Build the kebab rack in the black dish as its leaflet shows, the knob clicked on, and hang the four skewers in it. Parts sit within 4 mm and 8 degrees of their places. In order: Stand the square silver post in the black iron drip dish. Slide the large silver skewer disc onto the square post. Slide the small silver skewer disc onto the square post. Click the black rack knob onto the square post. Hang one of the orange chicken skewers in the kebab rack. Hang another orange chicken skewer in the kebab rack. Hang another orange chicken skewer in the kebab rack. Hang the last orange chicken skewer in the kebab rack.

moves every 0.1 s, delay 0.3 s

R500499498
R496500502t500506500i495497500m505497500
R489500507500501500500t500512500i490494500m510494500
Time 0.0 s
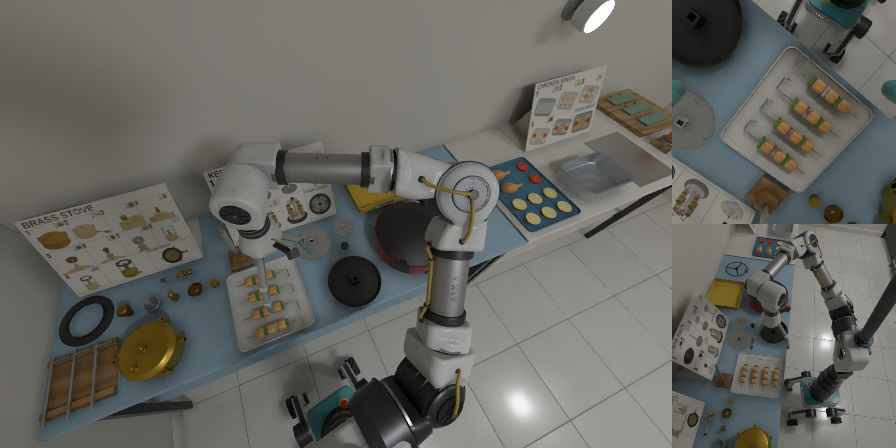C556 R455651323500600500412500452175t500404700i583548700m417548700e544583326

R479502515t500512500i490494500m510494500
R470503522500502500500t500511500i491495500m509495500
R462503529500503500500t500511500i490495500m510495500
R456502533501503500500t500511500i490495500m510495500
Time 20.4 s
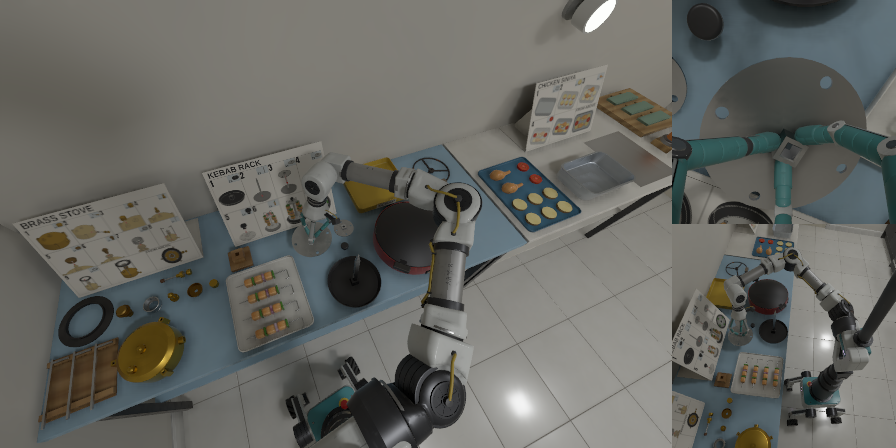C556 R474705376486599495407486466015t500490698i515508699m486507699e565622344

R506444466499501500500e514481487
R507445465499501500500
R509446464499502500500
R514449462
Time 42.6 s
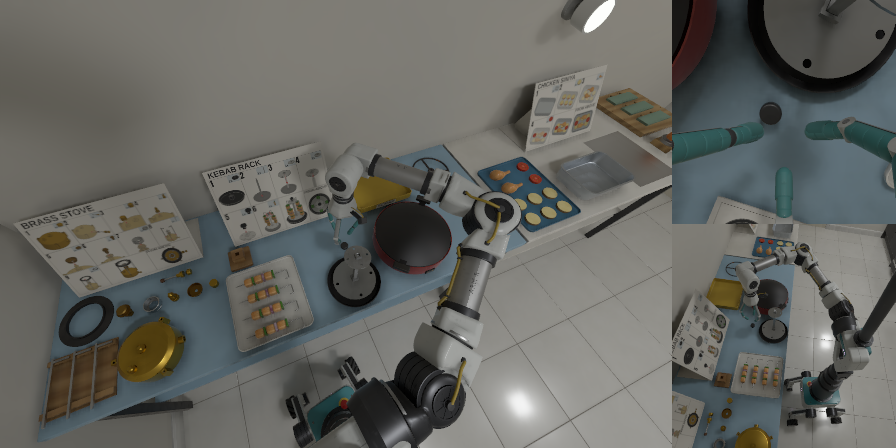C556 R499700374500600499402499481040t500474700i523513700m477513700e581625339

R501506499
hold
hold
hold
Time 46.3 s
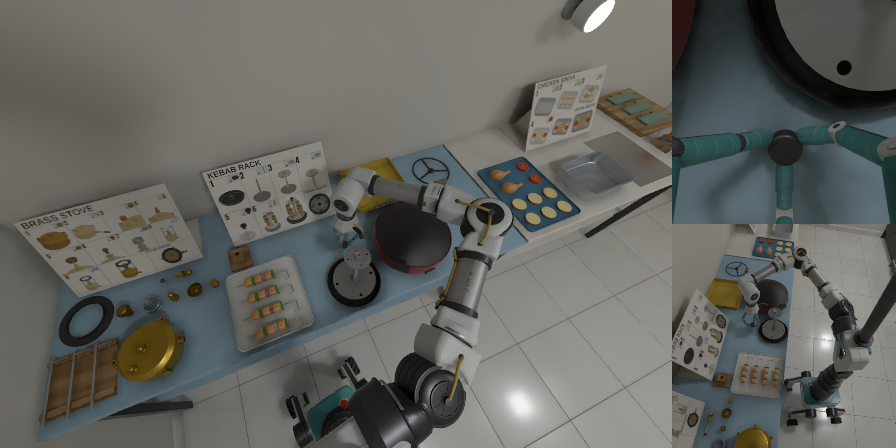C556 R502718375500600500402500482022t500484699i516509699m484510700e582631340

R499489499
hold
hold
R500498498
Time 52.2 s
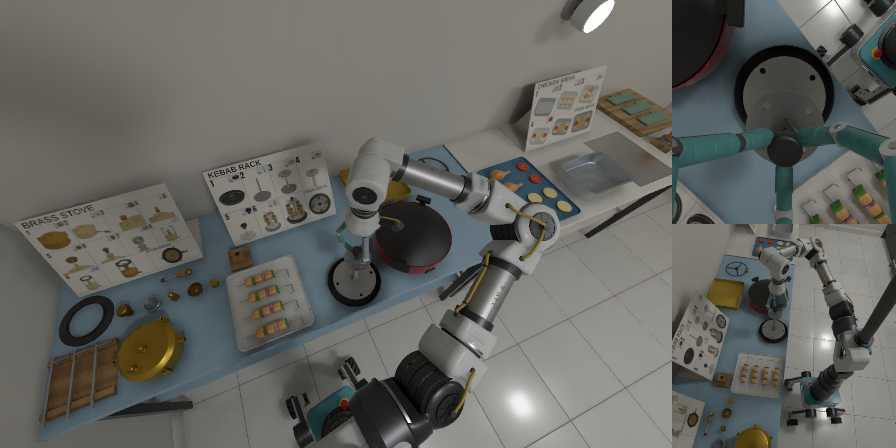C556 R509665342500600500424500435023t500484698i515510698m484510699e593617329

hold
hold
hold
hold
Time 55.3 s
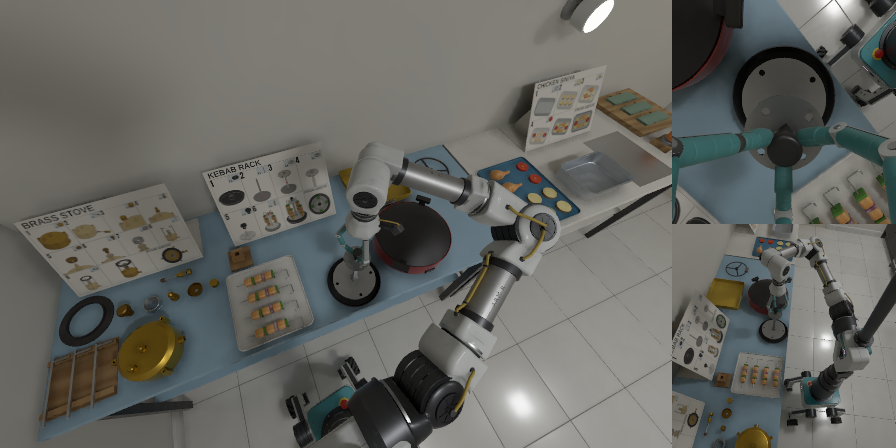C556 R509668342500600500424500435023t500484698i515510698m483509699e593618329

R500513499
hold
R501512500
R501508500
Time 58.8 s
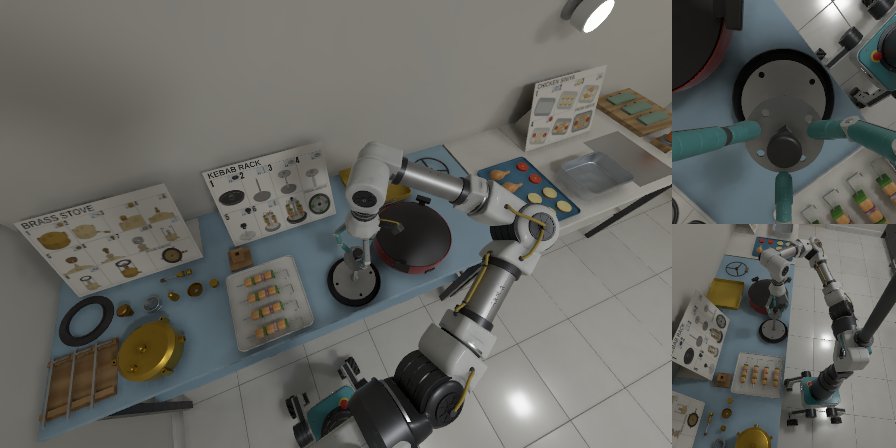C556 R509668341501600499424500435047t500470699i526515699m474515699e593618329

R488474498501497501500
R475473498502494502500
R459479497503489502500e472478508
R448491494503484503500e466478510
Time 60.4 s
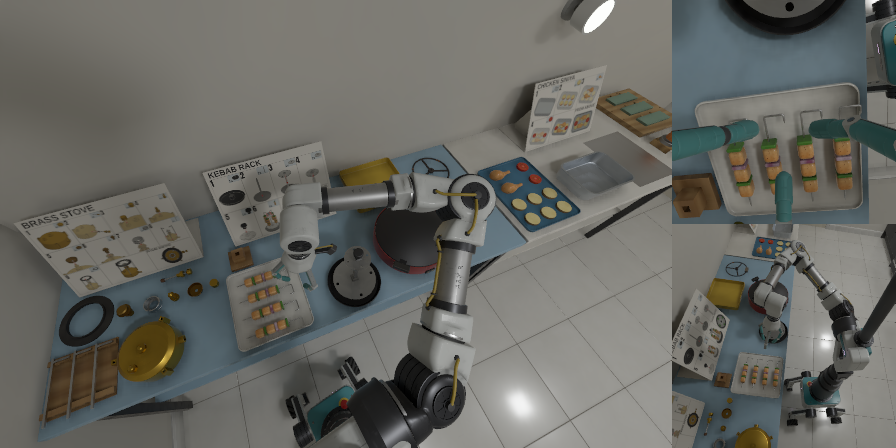C556 R463686329486599504472500404048t500469699i526515699m474515699e560611343

hold
hold
hold
R500497498
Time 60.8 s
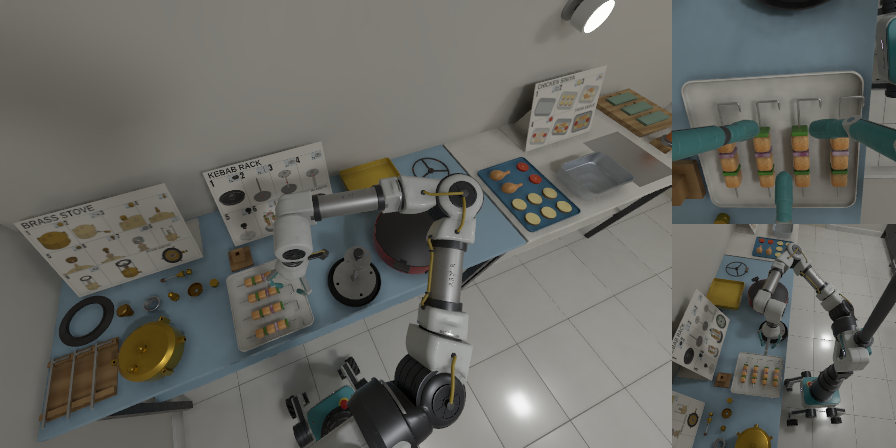C556 R460689327485599504476500403048t500469699i526515699m474515699e557612344

R500493498501500501500e504503501
R500486498e504502502
R500480498e503499502
R500474498e502493500
R500470498e502490499
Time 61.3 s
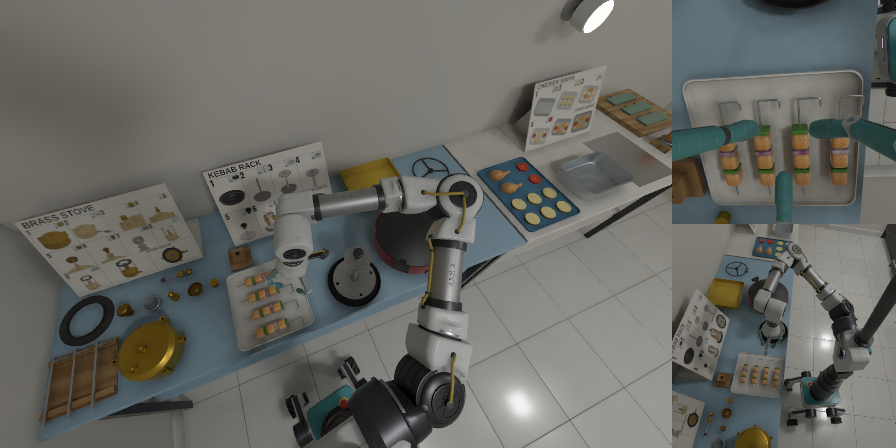C556 R459688329484599504476500403048t500469699i526515699m474515699e557614345

R500468499e502488499
R499469498e502486499
R499470498e501483498
R499473498e502483498
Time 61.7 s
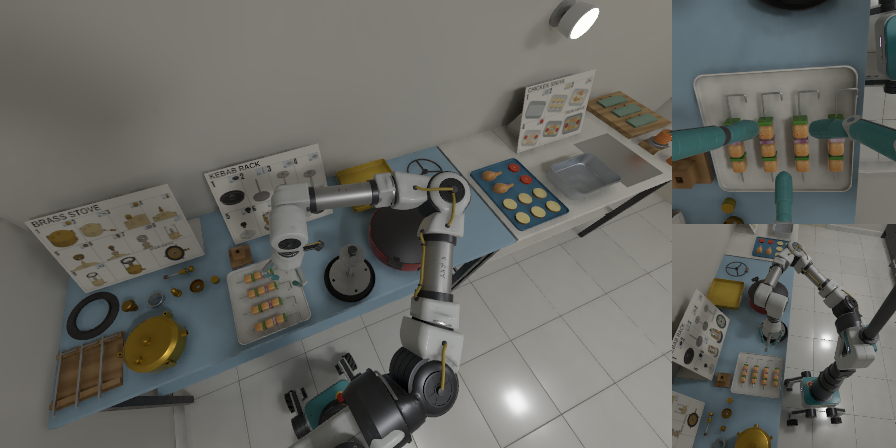C556 R456686335484599504476500403048t500469699i526515699m474515699e553619351

R499474499e502484498
R500478499e503486499
R500476499e502485499
R500475499e502483499
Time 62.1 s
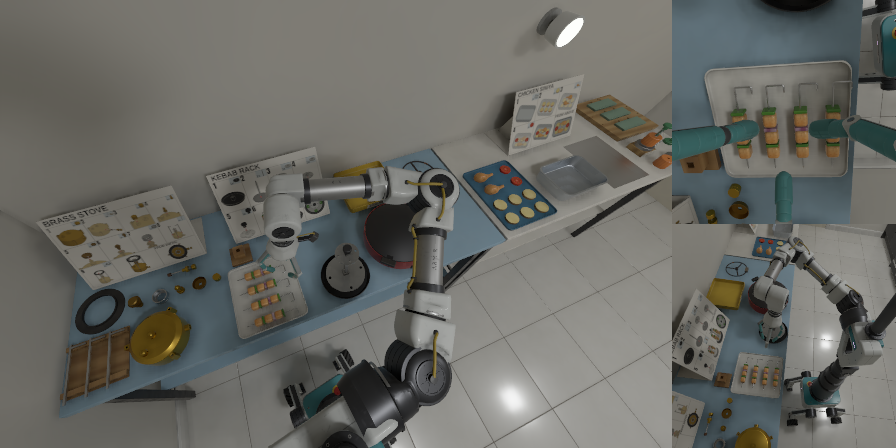C556 R452686341484599504476500403048t500469699i526515699m474515699e550621357

R499472499e502482499
R499474499e502483499
R499476498e502485500
R500476498e502484500
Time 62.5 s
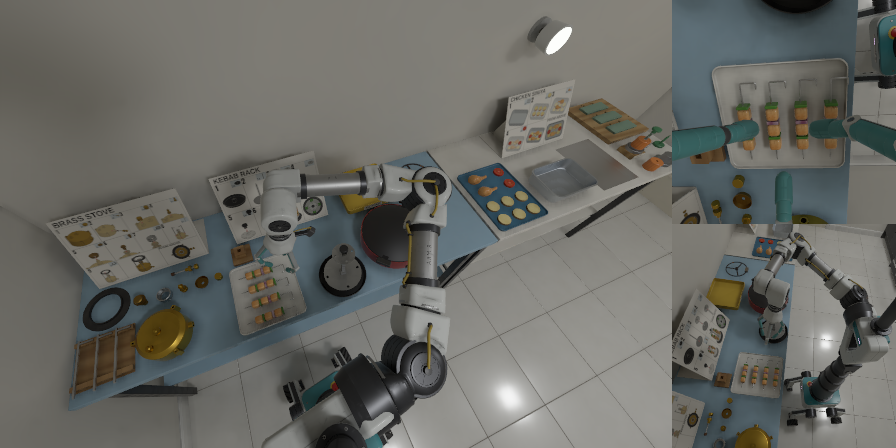C556 R450687345484599504476500403048t500469699i526515699m474515699e547624360

R499473498e501483500
R500474499e501485501
R499474499e501485501
R499475499e501486501
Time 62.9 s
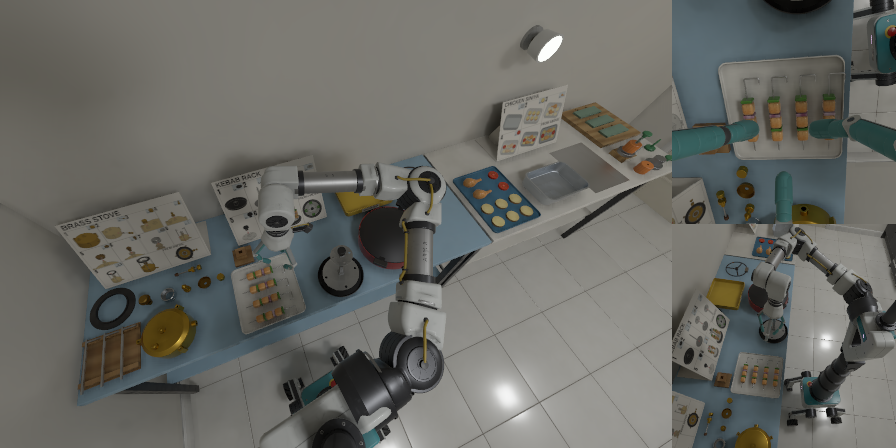C556 R448687347484599504476500403048t500469699i526515699m474515699e546627363

R499477499e500488502
R500481498e501491502
R500487498e501497502
Re501501501
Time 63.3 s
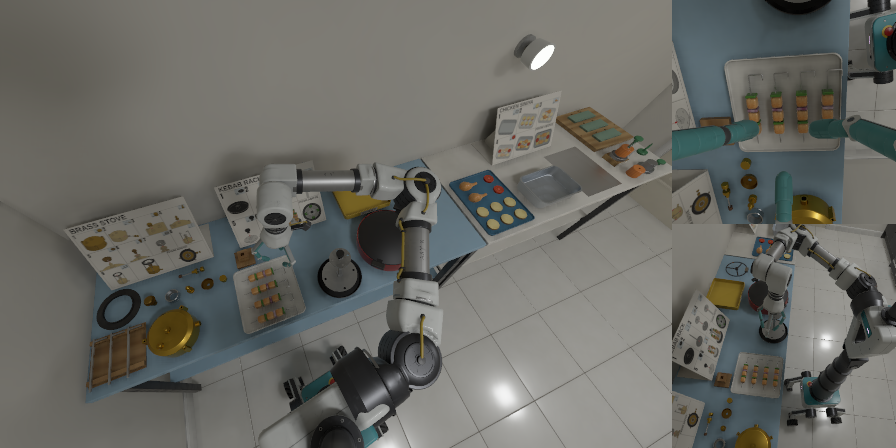C556 R448687349484599504476500403048t500469699i526515699m474515699e544630365

hold
R499498499
hold
hold
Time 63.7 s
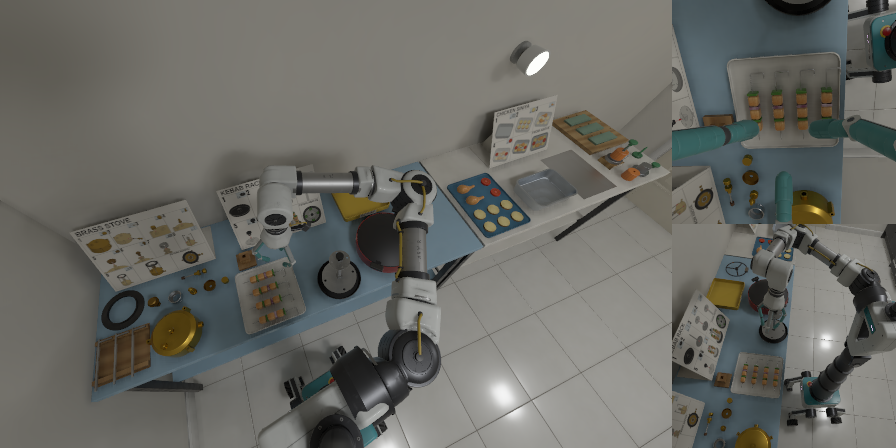C556 R447689349484599504476500403048t500469699i526515699m474515699e543634366

hold
B499502499
B495510494
R499499497500500499500 B488523487
R497498494 B482536480
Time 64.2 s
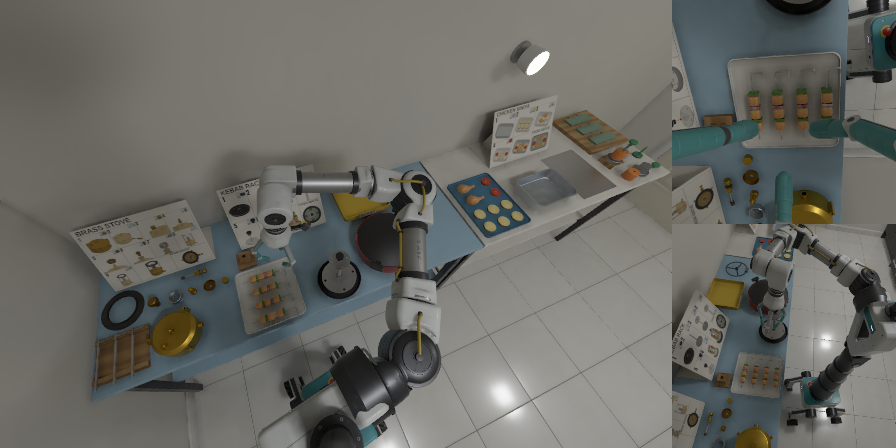C556 R447688349484599504476500403048t500469699i526515699m474515699e543633365

B478546475
B475551472
B474552471
B476547473
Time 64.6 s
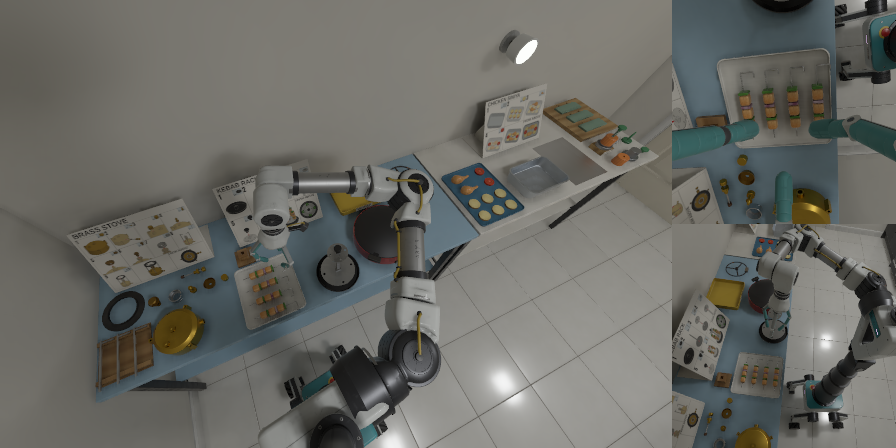C557 R444688347484599504476500403048t500469699i526515699m474515699e536632363

B480539477
B485528483
R506500505499500501500 B491516490
hold
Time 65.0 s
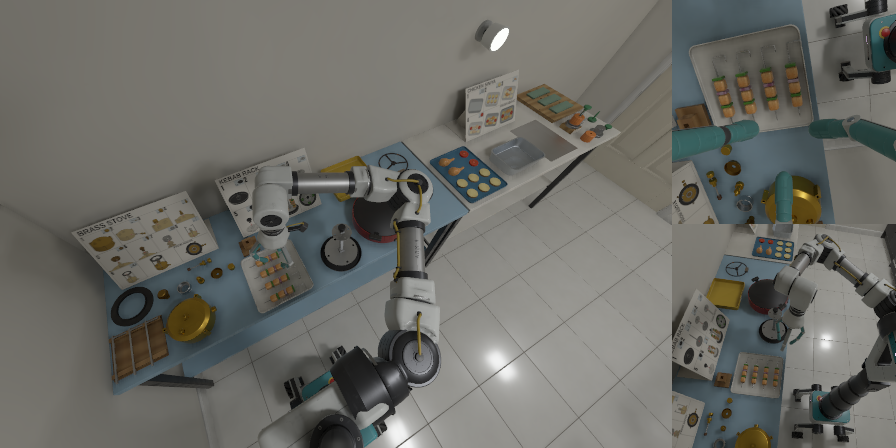C556 R447688350485599505476501403048t500469699i526515699m474515699e544633368

hold
hold
hold
hold
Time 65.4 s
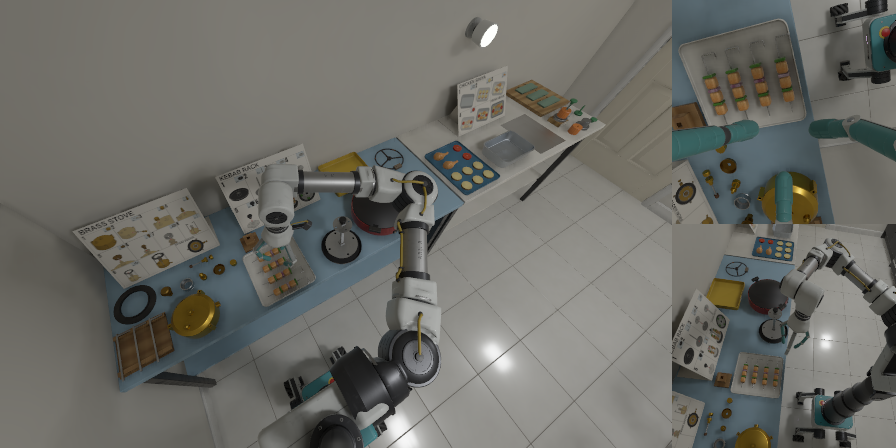C556 R449688351484599504476500403048t500469699i526515699m474515699e547634367

hold
hold
hold
hold
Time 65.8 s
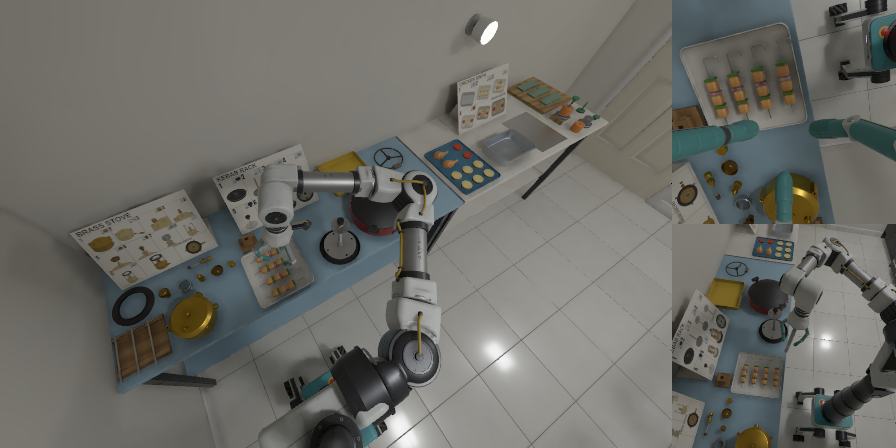C556 R447688350484599504476500403048t500469699i526515699m474515699e543634366

hold
R500508499500497501500
R499518499500494502500
R499533501501490503500
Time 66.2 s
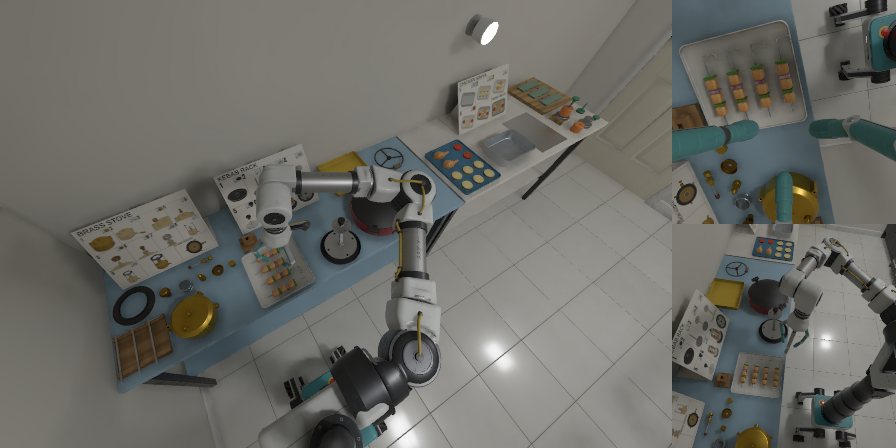C556 R447688349484599504476500403048t500469699i526515699m474515699e543633366

R499545501501487504500
R498555502501483504500
R498560502500482505500
R498562503500481505500
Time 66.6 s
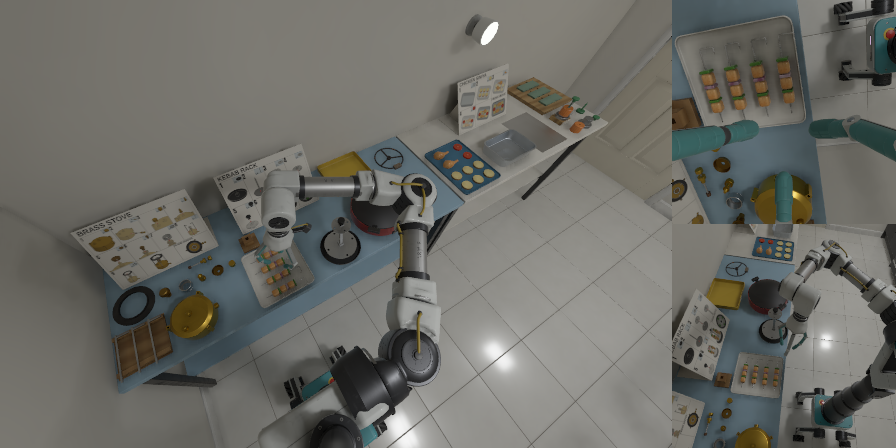C556 R447698350481598502486500401048t500469699i526515699m474515699e546640366

R498563503500481506500e519533496
R498563503500480506500
R497563503499480506500
R497564503499481506500
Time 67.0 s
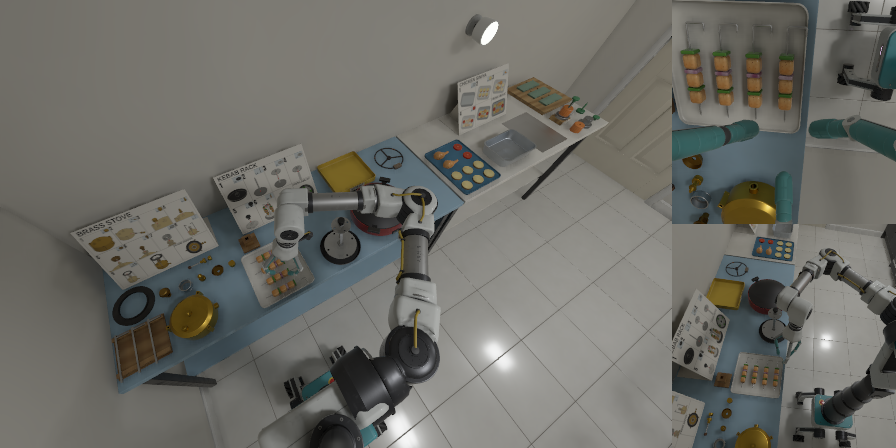C556 R446717351476597498506499400048t500469699i526515699m474515699e550650366

R497563503499481506500
R498560503499482505500
R498554503499484505500
R498543502499487504500
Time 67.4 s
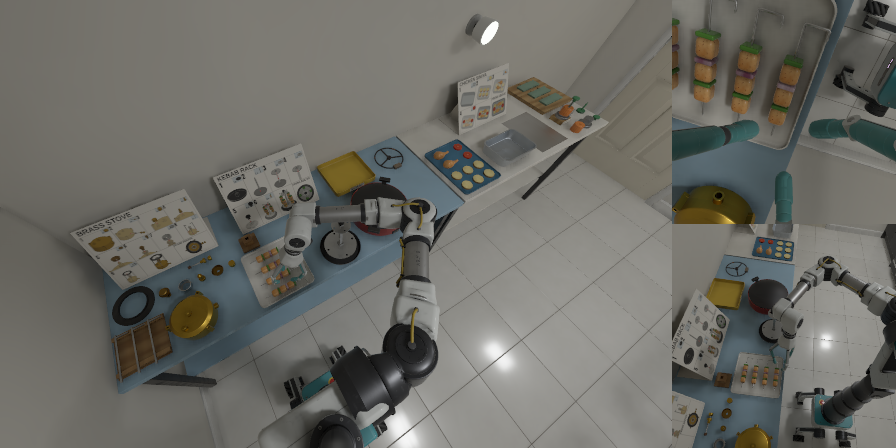C556 R444743352470595489532499405048t500469699i526515699m474515699e554664364

R498530501499491503500
R499516500500495502500
hold
hold
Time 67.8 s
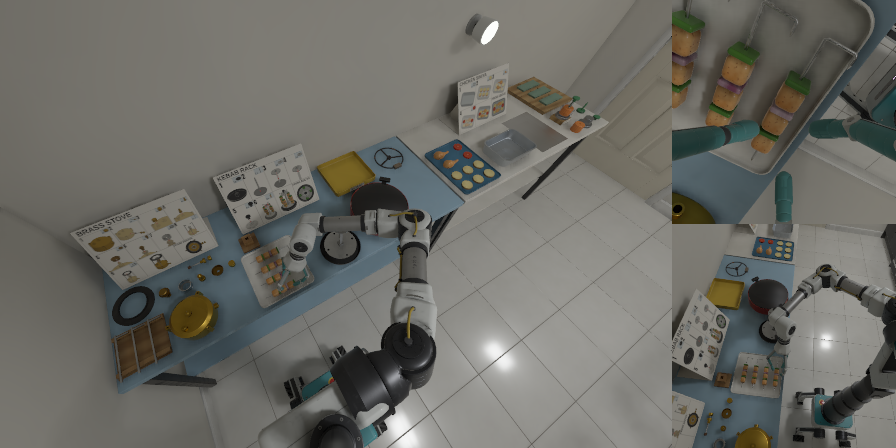C556 R444759353468593482548500412048t500469699i526515699m474515699e553673362

hold
hold
hold
R499499498
R498499498
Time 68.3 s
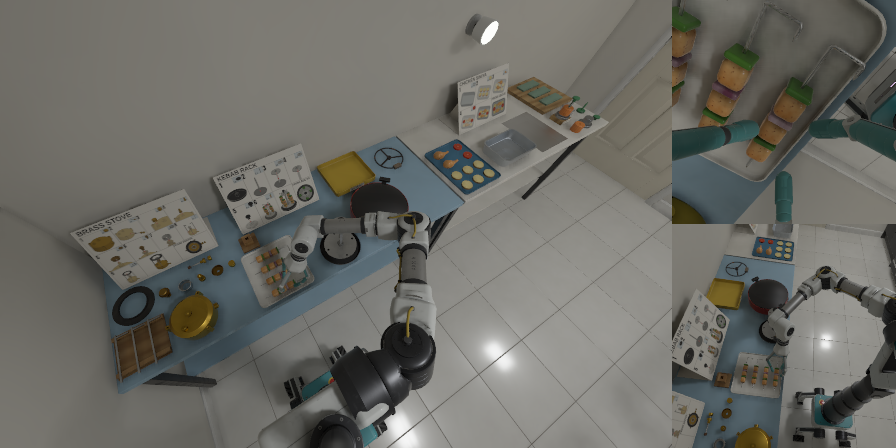C556 R444761353468593482550500413048t500469699i526515699m474515699e553674362

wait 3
R494504496
R488511493
R486519492500500499500e484508501
R488523493
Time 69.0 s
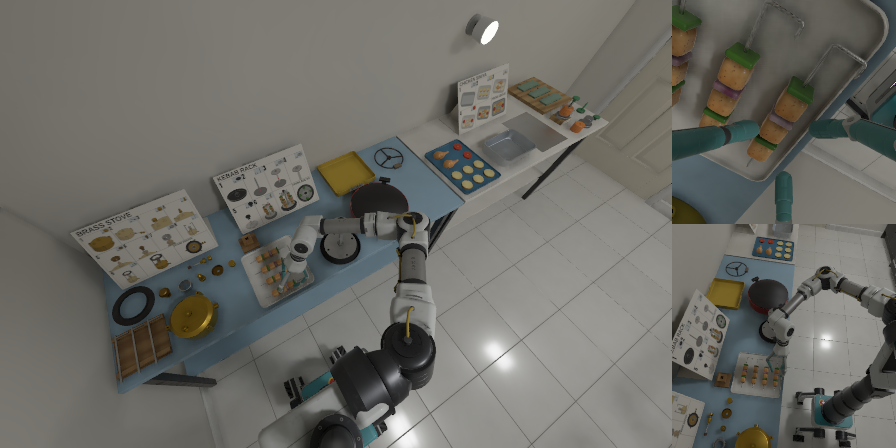C556 R443761353468593482550500413048t500469699i526515699m474515699e553675362

R493522495
R497518497
R499510498
hold
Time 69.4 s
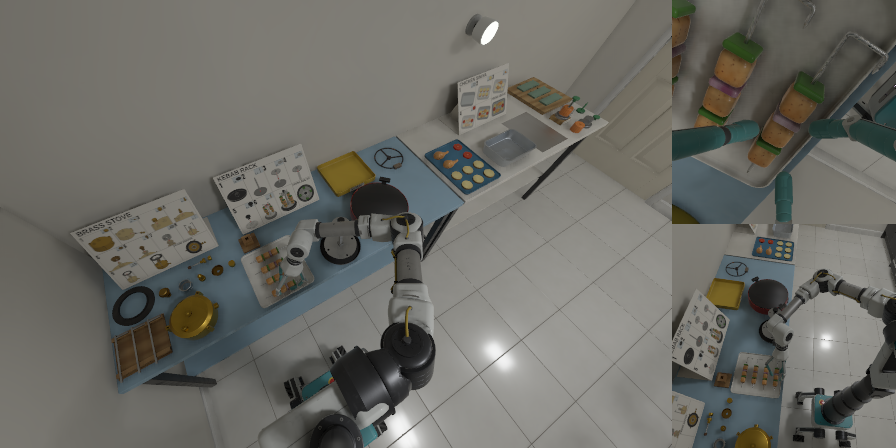C556 R439767351469593481550500413048t500469699i526515699m474515699e548677362

Rt500500501i501501501
Ri502501501
Ri502501502
Rt500503500i500500501m502499500
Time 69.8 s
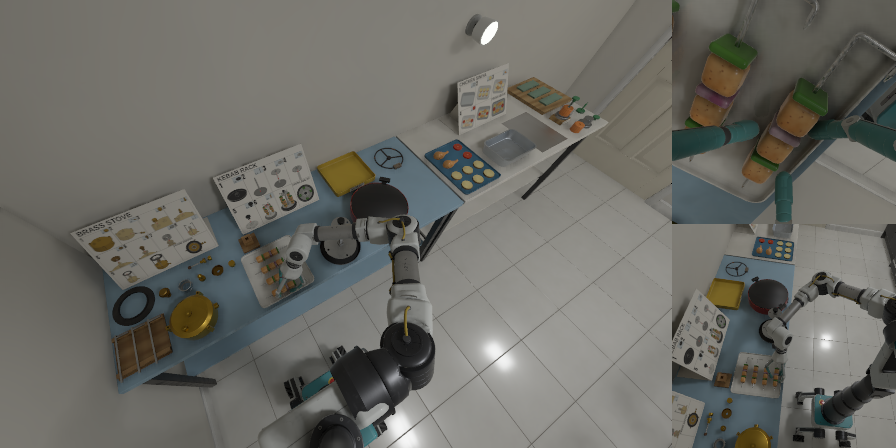C556 R439772351469593482550500413047t500469699i525515698m474515699e546679362

Rt500506500i498498501m504498500
Ri497498501m504498500
Rt500505500i497498501m504498500
Rt500506500i497498501m504498500
Rt500501499i497497500m504498500
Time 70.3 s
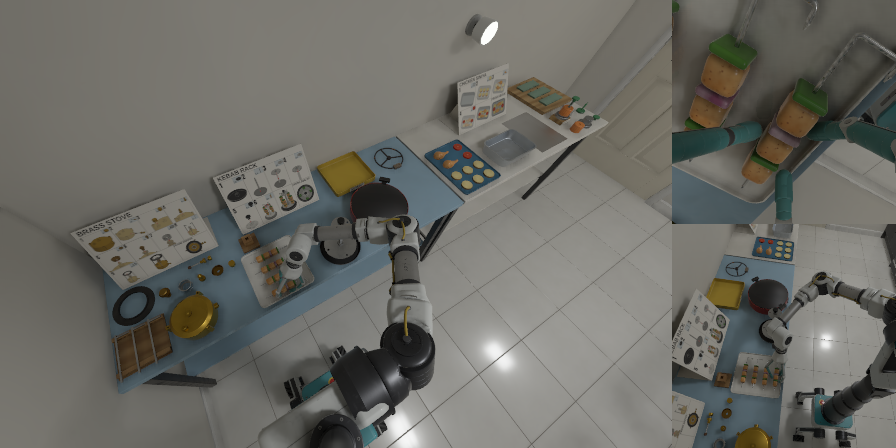C556 R439772351469593482550500413039t500474700i522513699m477513699e546679362

Ri497497500m499500500
Rt500500499i496496500m499500500
Rt500500501
Ri500499500
Rt500506498i494495497m508495498
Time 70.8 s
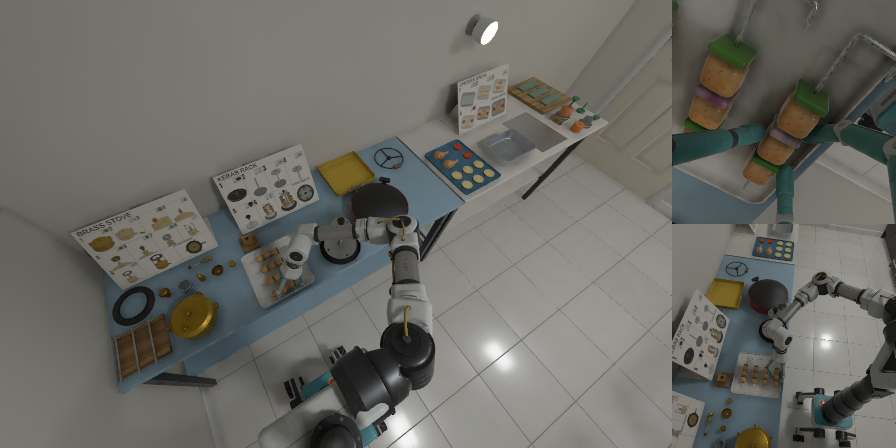C556 R439772351469593482550500413034t500475699i518512699m480512699e546680362

Rt500513495i487491494m516491495
Rt500518494i481487492m521488493
Ri484488494m514489495
Rt500519495i490487496m507488497
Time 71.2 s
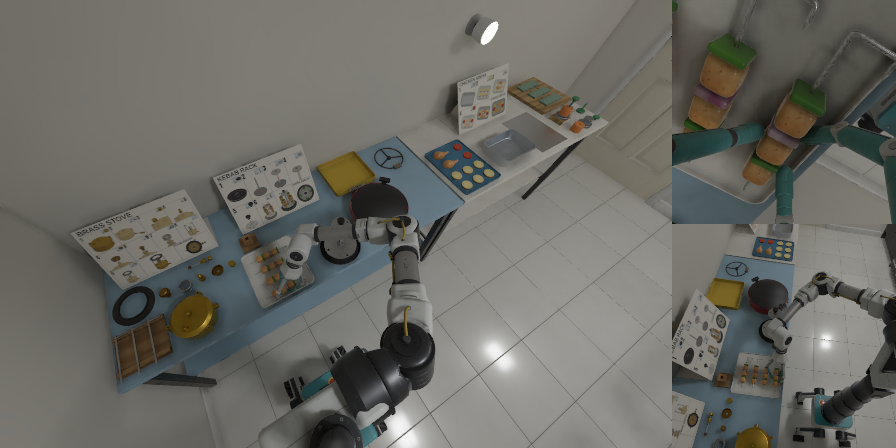C556 R439772351469593482550500413030t500475699i515510699m482511699e546680362

R499497499t500517495i495486497m501488498
R499496499i496485496
R500494499i497484496m502487497
R500492498
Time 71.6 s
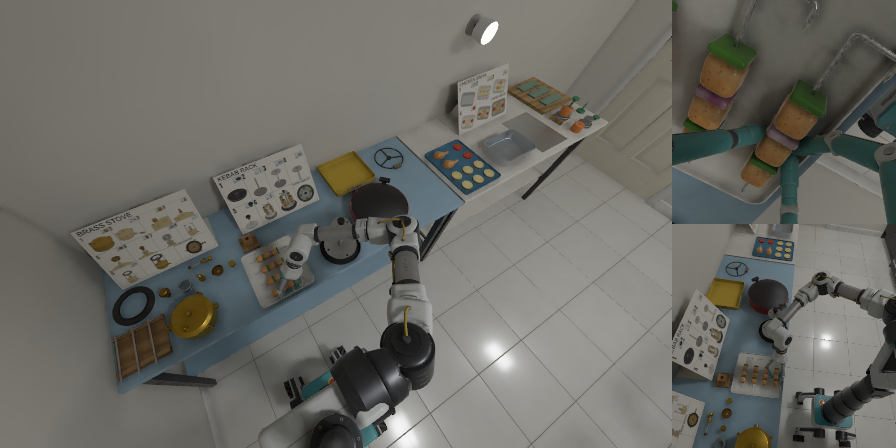C556 R439772351469593482550500413019t500476699i506510697m492510697e547680362

R500488498i498484497m501487498
R500485498
R500481499t500519495i499484497m499488498
R499478499
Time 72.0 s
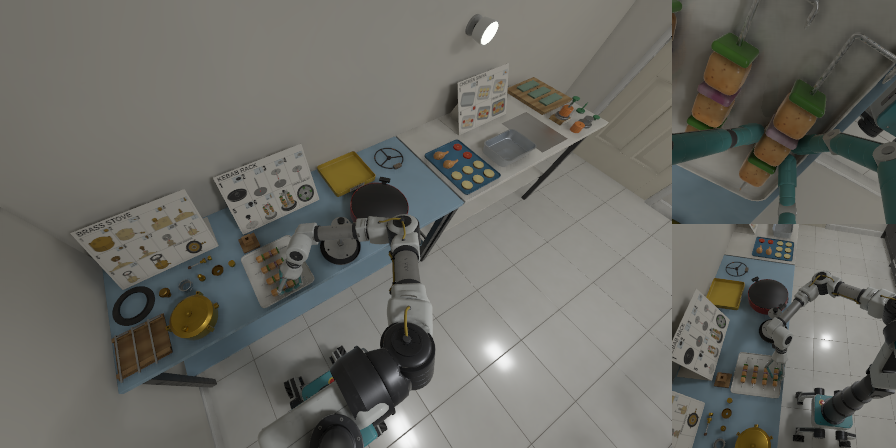C556 R439770351468593482550500413019t500475699i507508697m491508697e547679362

R499479499i500484497m498488498
R500483499
R500489498t500520494m497487498
hold
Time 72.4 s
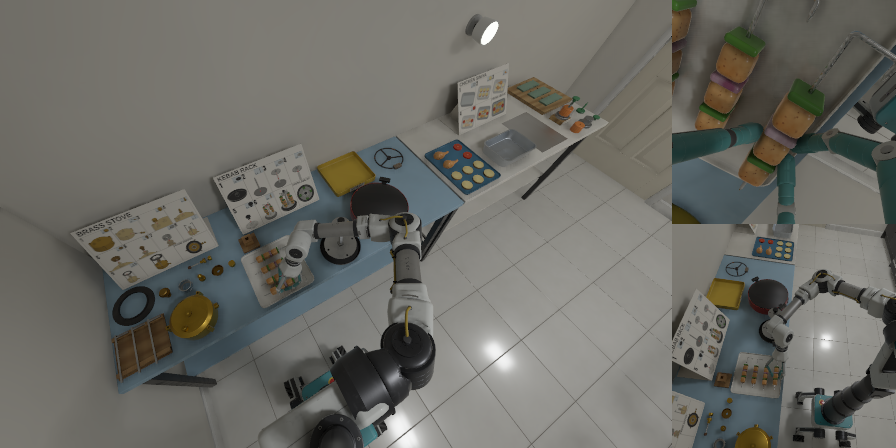C556 R439765351468593482550500413019t500474699i507508697m491507697e548677363

hold
hold
R502495503502500497500
R506491509504500494500
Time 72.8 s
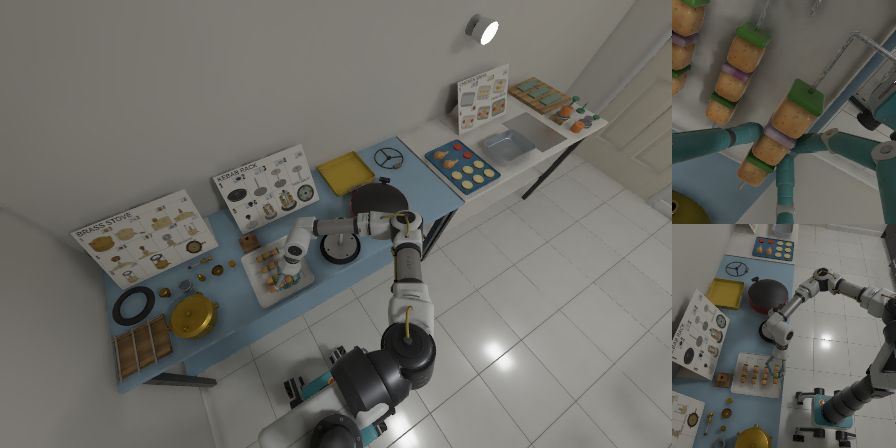C556 R439761351469593482550500413019t500474699i507507697m490506697e548675363

R510486516507500489500
R513483522509500485500
R515479527511500482500
R515478530511499481500
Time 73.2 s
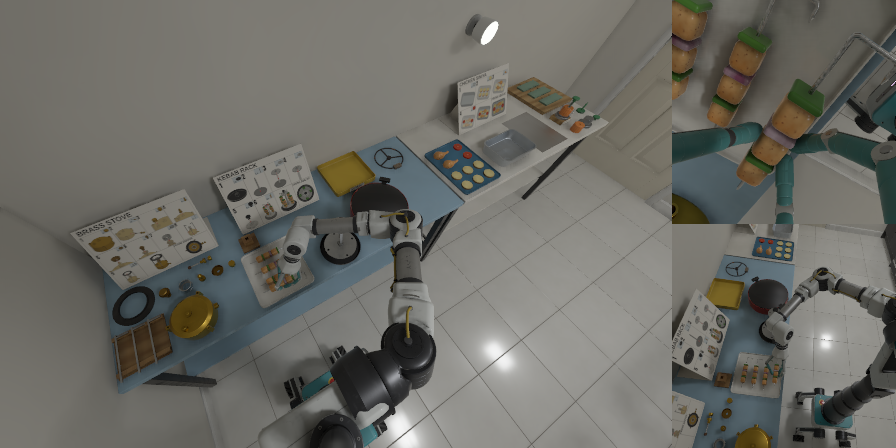C556 R439759352471594483550500413019t500474699i507507697m490506697e547673364

R515479532512499480500e471471507
R515481532512499479500t500522494i502485498m498489499
R514483533513500479500
R513484534513500479500
